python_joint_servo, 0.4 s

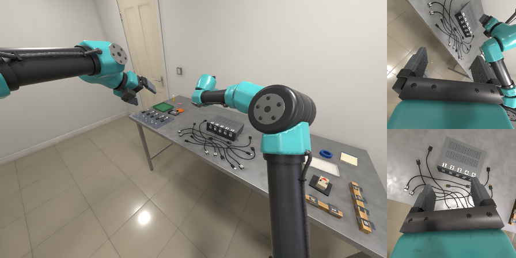R joints -16 35 82 -68 54 -116, 791 -225 325, 59 -38 -71, -34 -92 21, 75. L joints -24 11 89 0 43 -161, 610 131 448, 54 -50 -67, -14 -84 52, 94. Camera 58 -11 639, 82 -10 -57, -13 -99 0
right.servo_j([-0.286, 0.609, 1.425, -1.191, 0.935, -2.028])
right.gripper.move(0.075)
left.servo_j([-0.416, 0.194, 1.560, 0.002, 0.751, -2.809])
left.gripper.move(0.094)

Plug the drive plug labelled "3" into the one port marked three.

right.servo_j([-0.345, 0.879, 1.147, -1.180, 1.076, -1.807])
right.gripper.move(0.072)
left.servo_j([-0.415, 0.194, 1.559, 0.005, 0.752, -2.811])
